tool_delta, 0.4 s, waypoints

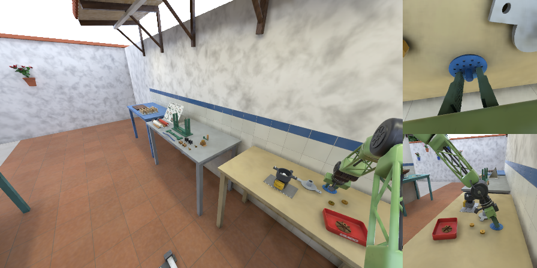R 878 732 668, 27 90 34, -77 -1 64, 27. Base. Camera 740, 0 43 90, 100 0 0

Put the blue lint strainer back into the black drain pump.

R500500500501501500483 B500500500
